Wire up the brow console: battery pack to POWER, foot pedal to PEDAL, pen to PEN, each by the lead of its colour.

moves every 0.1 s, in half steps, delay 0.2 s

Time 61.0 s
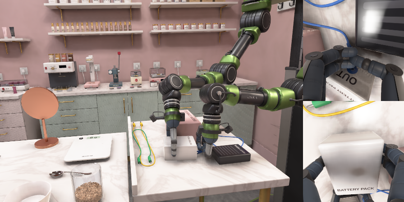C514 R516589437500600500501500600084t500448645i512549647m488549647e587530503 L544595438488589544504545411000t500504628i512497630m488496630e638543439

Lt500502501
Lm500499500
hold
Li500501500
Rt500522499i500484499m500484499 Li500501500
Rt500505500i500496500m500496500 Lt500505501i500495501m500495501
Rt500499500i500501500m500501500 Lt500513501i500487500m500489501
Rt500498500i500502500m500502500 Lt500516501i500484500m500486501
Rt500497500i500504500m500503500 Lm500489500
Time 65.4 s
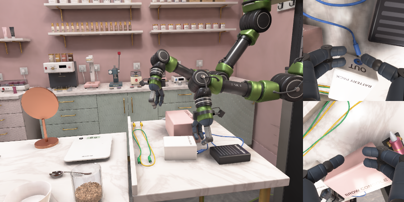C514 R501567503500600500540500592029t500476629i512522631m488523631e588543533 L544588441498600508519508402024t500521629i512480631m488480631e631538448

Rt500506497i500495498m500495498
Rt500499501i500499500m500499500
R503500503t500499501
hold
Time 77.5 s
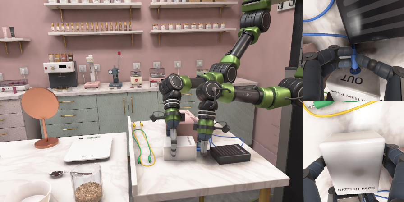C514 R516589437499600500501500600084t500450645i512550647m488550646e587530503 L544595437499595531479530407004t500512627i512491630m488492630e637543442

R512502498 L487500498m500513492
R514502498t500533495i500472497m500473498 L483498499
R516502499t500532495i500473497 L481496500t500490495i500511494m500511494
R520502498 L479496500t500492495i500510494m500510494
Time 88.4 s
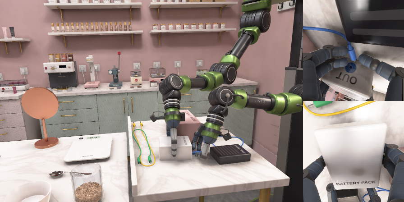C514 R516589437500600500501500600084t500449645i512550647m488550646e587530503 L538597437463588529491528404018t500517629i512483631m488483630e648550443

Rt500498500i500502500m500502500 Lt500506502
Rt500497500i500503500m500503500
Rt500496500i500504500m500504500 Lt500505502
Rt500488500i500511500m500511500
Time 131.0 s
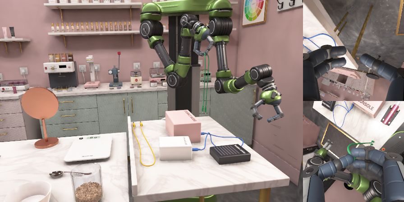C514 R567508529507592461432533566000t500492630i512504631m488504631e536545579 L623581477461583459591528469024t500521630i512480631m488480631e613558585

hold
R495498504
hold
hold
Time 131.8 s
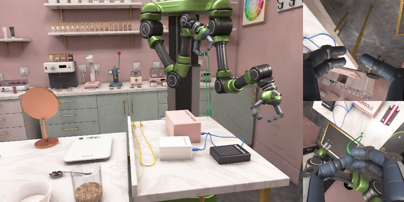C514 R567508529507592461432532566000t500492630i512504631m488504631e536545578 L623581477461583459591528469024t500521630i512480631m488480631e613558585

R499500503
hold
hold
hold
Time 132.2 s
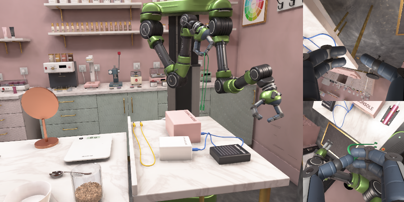C514 R567508529507592461432533566000t500492630i512504631m488504631e535545579 L623581477461583459591528469024t500521630i512480631m488480631e613558585

hold
hold
hold
hold
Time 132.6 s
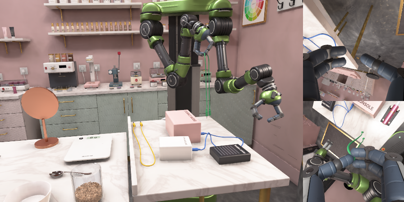C514 R567508529507592461432533566000t500492630i512504631m488504631e535545579 L623581477461583459591528469024t500521630i512480631m488480631e613558585

R496510501503500503500
R494522500506502506500
R493534498509502508500
R492538496509502510500
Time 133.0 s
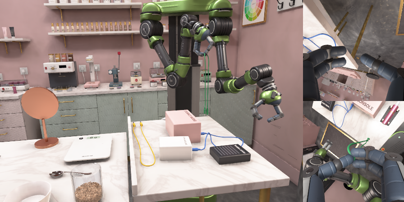C514 R567509529505593463432531566000t500492630i512504631m488504631e535546579 L623581477461583459591528469024t500521630i512480631m488480631e613558585

R492540494509502510500
R493540492509502510500
R495542485509502508500
R497544478506502506500
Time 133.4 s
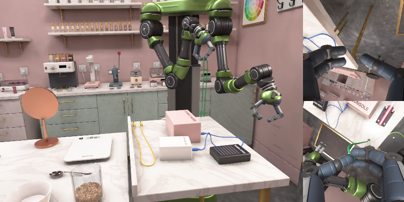C514 R566516528500595467431523569000t500492630i512504631m488504631e532547580 L623581477461583459591528469024t500521630i512480631m488480631e613558585

R499550469504502507500
R500552462504502505500
R502552460503502503500
R503552457503502503500
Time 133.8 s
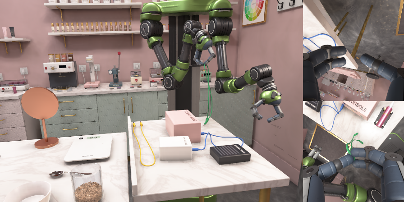C514 R566524523495596471431518570000t500492630i512504631m488504631e529549582 L623581477461583459591528469024t500521630i512480631m488480631e613558585

R504554453
R504556448501504502500
R505564442503504501500
R506570433
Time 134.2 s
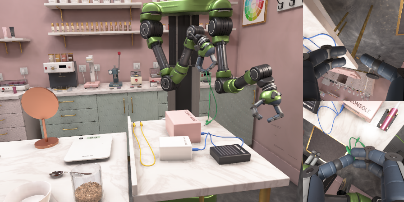C514 R566532516494596472432516571000t500492630i512504631m488504631e526551583 L623581477461583459591528469024t500521630i512480631m488480631e613558585

R507576424504502499500
R507580418504504499500
R507582416504504499500
R507582416504504499500
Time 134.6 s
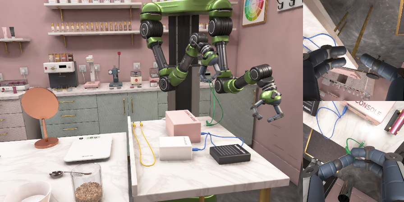C514 R568545502493597476433514573000t500492630i512504631m488504631e523551582 L623581477461583459591528469024t500521630i512480631m488480631e613558585

R507582418504504499500
R506580420504504499500
R507578422506504498500
R507574422506504498500
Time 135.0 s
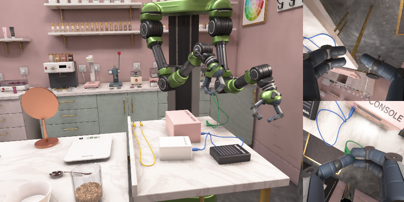C514 R569557491492597478435512575000t500492630i512504631m488504631e522550578 L623581477461583459591528469024t500521630i512480631m488480631e613558585

R507574422506504500500
R507572422506504500500
R507572422504504501500
R507572422504506501500
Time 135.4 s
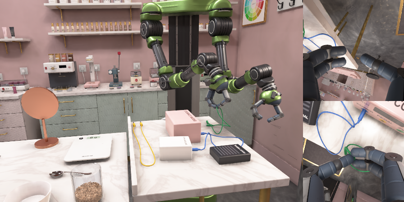C514 R571569478492598483437508577000t500492630i512504631m488504631e524546572 L623581477461583459591528469024t500521630i512480631m488480631e613558585

R508570426504506501500
R507566429506504500500
R505554442504504501500
R502540455
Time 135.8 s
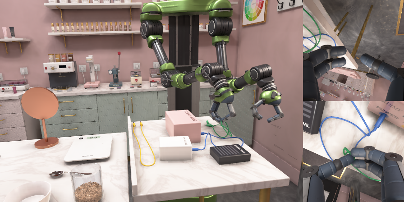C514 R572581466491599486439505579000t500492630i512504631m488504631e526540563 L623581477461583459591528469024t500521630i512480631m488480631e613558585

R502524474502502499500
hold
R499502498500500500500
hold
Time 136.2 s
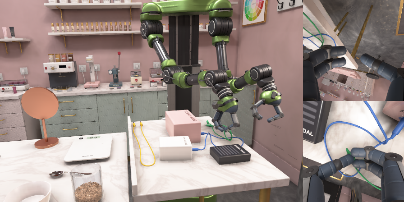C514 R573586460490599489440503580000t500492629i512504631m488504631e528535558 L623581477461583459591528469024t500521630i512480631m488480631e613558585

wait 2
R494514495t500504497i500497497m500497497
R490528488t500497499i500504499m500504499
R489538485t500490500i500513500m500513500
R488536483t500487501i500515500m500515500
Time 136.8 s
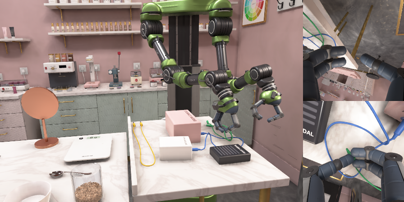C514 R573588459490599488440503580000t500492629i512504631m488505631e528534557 L623581477461583459591528469024t500521630i512480631m488480631e613558585

R493526490t500488501i500513500m500514500
R494514495i500507500m500507500
Ri500503500m500502500
hold
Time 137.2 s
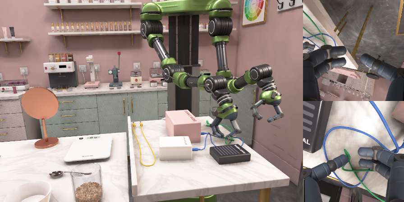C514 R571593457490599488440503580023t500479630i512519631m488519630e528533555 L623581477461583459591528469024t500521630i512480631m488480631e613558585

hold
R501480497 L487496511499502498500
R503460495 L474496519499504496500
R497448499496500499500t500501500 L459494528498506494500
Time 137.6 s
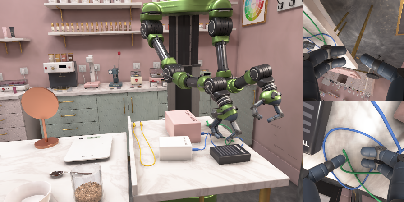C514 R571593456490599488440503580026t500477630i512520631m488520631e528532555 L622581477461583459591527469024t500521630i512480631m488480631e613558585

R487444511494502500500 L446492536498508492500
R462440533490504503500 L431492547499510490500
R439430553489506506500t500501500 L419490555499512490500
R413420576491510511500 L408490561500516487500
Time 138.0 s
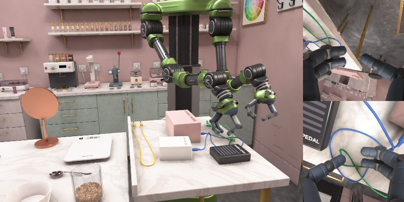C514 R570585457490598486440505580025t500478629i512520631m488520631e527535557 L615580482463584460591524465024t500521630i512480631m488480631e610560591

R394414590492514515500 L403490565498518488500
R378418598494520514500 L399490566498520486500
R366428599495524512500 L399490566498520488500
R355442599499526509500 L397490566500522487500
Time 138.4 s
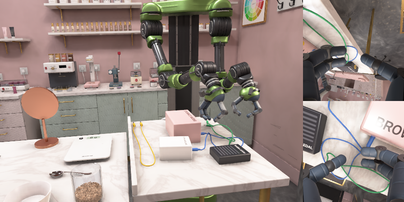C514 R553571471482596481446506584024t500479629i512520631m488520631e520546569 L598579492466586463588516456024t500521630i512480631m488480631e608561599

R346456595497528505500 L397490564500524485500
R340470591499530503500 L397492564498526486500
R336482586498532501500 L397492564498528486500
R333492583498534501500 L398492562496528487500
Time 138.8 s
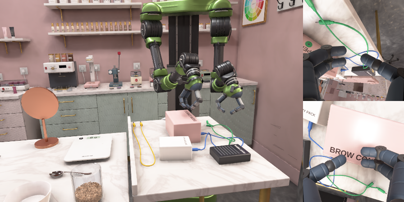C514 R532564484477596482457507590024t500479629i512520631m488520631e511554581 L584578501468589467584510446024t500521630i512480631m488480631e608561606

R333500581497534499500 L397494560496530487500
R332506579499536498500 L395494559496530487500
R331508577499538498500 L394496557496532487500
R331510575499540498500 L391498554496532487500
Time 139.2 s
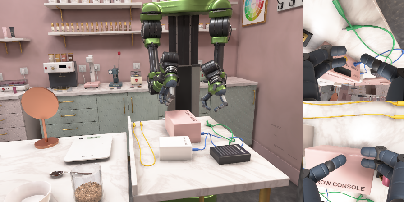C514 R506564496475596485474509596024t500479629i512520631m488520631e502558593 L568577511470590469575502433024t500521630i512480631m488480631e609561609

R330512573499542498500 L389500548495532485500
R330516573501544497500 L388500544495530485500
R332518572501546497500 L387502540495530485500
R331520571501548497500 L386506536497530484500
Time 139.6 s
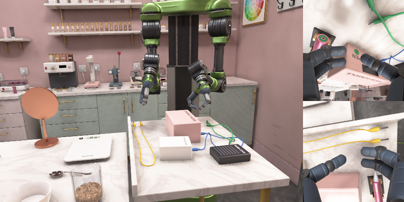C514 R479565508475596490496509600024t500479629i512520631m488520631e497560603 L551577518473592472562494422024t500521630i512480631m488480631e607561607

R331520571499548498500 L384506531498528486500
R331520571499548498500 L384508524498526486500
R331522571499548498500 L383510521498526486500
R331522571499548498500 L383514514497524484500
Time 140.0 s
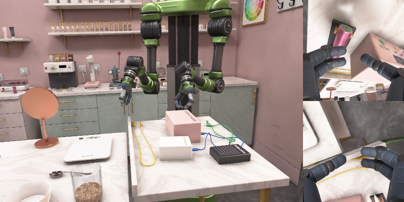C514 R449569520475597498525509596024t500479629i512520631m488520631e495561607 L530578523477594474547487413024t500521630i512480631m488480631e600561601

R330524571499546496500 L382514510499522484500
R329524569497544497500 L382516506499520484500
R329524569497542499500 L381516502501520483500
R329524569499542498500 L382516500501520483500
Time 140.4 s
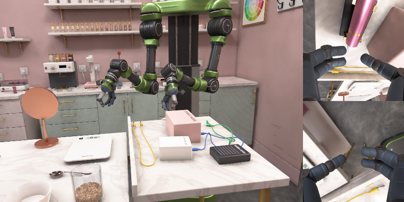C514 R422573531478598502548509587024t500479629i512520631m488520631e491560605 L511581525483596476535483408024t500521630i512480631m488480631e587558596

R329522569499540498500 L384516497503518482500
R331522569499538496500 L389516495504516480500
R333522570500534494500 L398514495506514479500
R342520565500530494500 L417512495505512482500
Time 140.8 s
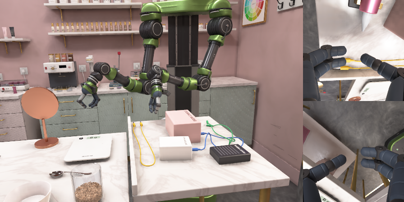C514 R399576540481598506564508576024t500479629i512520631m488520631e481558601 L495584524491597478525481405024t500521630i512480631m488480631e571552590

R356518561500526494500 L434508496505510484500
R384514550501522496500 L451506499504508486500
R410510539501516496500 L464504499503506489500
R445504526 L479502500
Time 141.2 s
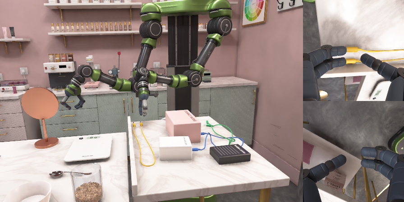C514 R373580550487599509576504565024t500479629i512520631m488520631e467554597 L482586523500598482517482403024t500521630i512480631m488480631e559544586

hold
R492498507 L498500501502500499500
R499498503
L503498501
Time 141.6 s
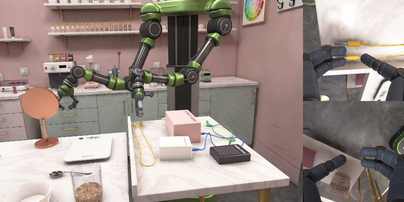C514 R368581552488599509578503563024t500479629i512520631m488520631e462552597 L480586523502598482515482403024t500521630i512480631m488480631e555541585

hold
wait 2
R504496501 L503496503
R506496500 L503494503
hold
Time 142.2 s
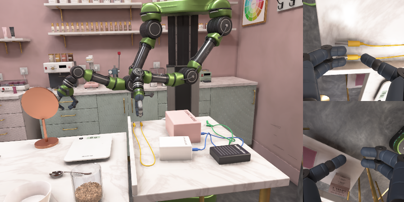C514 R368581552488599510578504563024t500479629i512520631m488520631e462552597 L480586523502599483516483403024t500521630i512480631m488480631e555541584

hold
hold
L505508488
R503498501 L509518474498498501500
L513528462
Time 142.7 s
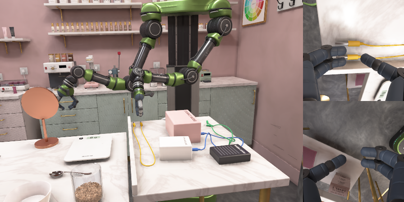C514 R368581552488599510578504563024t500479629i512520631m488520631e462552597 L480586523503599483516483403024t500521630i512480631m488480631e555541584

L514530460
L511532467500498500500
L507532481
L503532491
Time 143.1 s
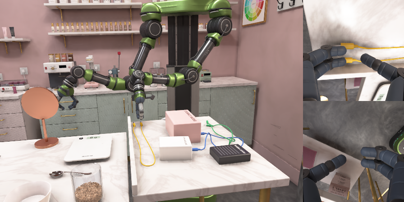C514 R368581552488599510578504563024t500479629i512520631m488520631e462552597 L481591517503598483516482403024t500521630i512480631m488480631e555540582

L507528496
L520520491
L539510483
L549504476
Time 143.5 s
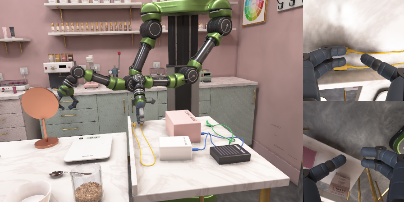C514 R368581552488599509578504563024t500479629i512520631m488520631e462552597 L482596515503598483517483403024t500521630i512480631m488480631e555540581

L551502475
L540500481
Lm500499500
hold
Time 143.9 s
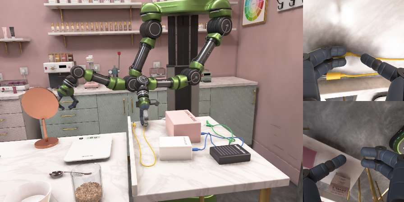C514 R368581552488599510578504563024t500479629i512520631m488520631e462552597 L488596511503599483517483403024t500521630i512480630m488481630e560543581

hold
hold
hold
L503482501499498503500i500500501m500499501
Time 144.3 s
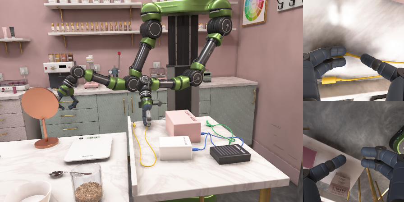C514 R368581552488599510578504563024t500479629i512520631m488520631e462552597 L490596511503598483517483403024t500521630i512480630m488480630e561544581

L503464501499492509500
L501458502499480523500
L501466502501466537500
L499478503503454549500
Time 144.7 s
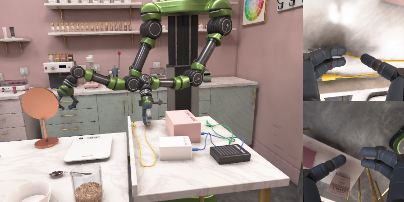C514 R368581552488599510578504563024t500479629i512520631m488520631e462552597 L490592510499598482521483404024t500521630i512480631m488480631e562544581

L499484503506444557500
L496486501507440561500
L497490503509438560500
L496490501508436558500
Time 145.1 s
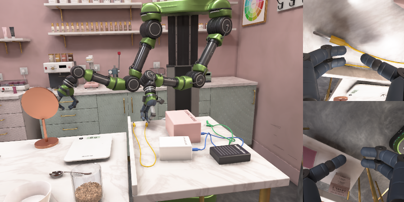C514 R368581552488599510578504563024t500479629i512520631m488520631e462552597 L489589510473594481554498416024t500521630i512480631m488480631e567547582

L497492503510434558500
L497492503512434557500
L497492503511432555500
L497492503513432555500
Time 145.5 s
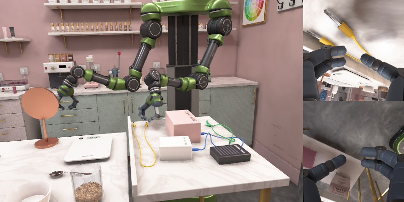C514 R368581552488599510578504563024t500479629i512520631m488520631e462552597 L487588511455585473575520437024t500521630i512480631m488480631e571550584

L499494503514432552500
L501494504514430552500
L501494504516430551500
L503496503516430550500
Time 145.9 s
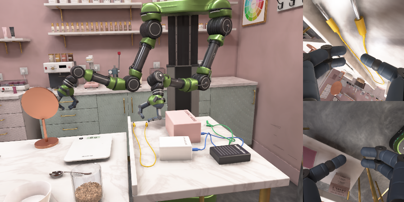C514 R368581552488599510578504563024t500479629i512520631m488520631e462552597 L486587510444572460583547469024t500521630i512480631m488480631e575552586

L503494503518430549500
L503494503518428549500
L503494503519428546500
L505496503521428546500
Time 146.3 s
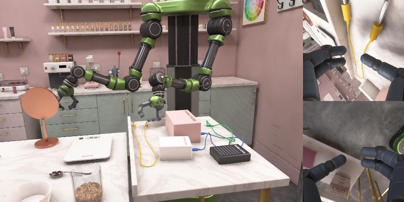C514 R368581552488599510578504563024t500479629i512520631m488520631e462552597 L486586510444561444572569505024t500521630i512480631m488480631e577553587

L505496503522428543500
L506498505524426543500
L504498505526426542500
L504498505527426540500
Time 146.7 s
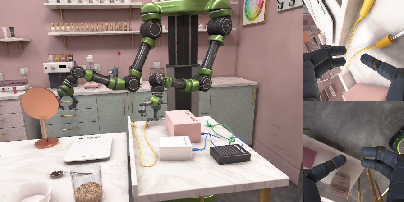C514 R368581552488599510578504563024t500479629i512520631m488520631e462552597 L487585510457556429540582541024t500521630i512480631m488480631e577553588

L503500503529426539500
L503500503531426536500
L503500503531426536500
L503500503532426534500
